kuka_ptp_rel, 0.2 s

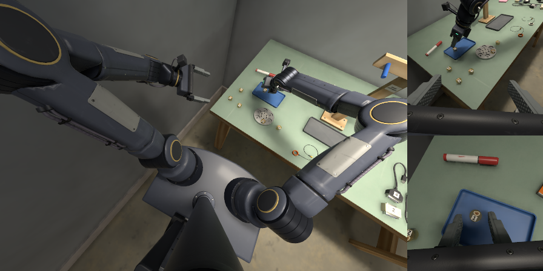R joints 10 60 36 82 91 -41 55, 662 -66 62, 55 12 -83, 22 -98 0, 41. L joints 22 -1 -4 130 57 53 40, 379 188 221, 47 -72 -51, -88 -43 -20, 110. Torso joints 538. Camera 24 26 676, 32 16 -93, 44 -90 0

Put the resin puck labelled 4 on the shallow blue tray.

R: PTP_REL {A1 2.07, A2 -5.52, A3 0.94, A4 8.54, A5 -0.51, A6 0.11, A7 4.08}
L: PTP_REL {A1 0.01, A2 0.13, A3 -0.01, A4 0.00, A5 0.07, A6 -0.05, A7 -0.13}
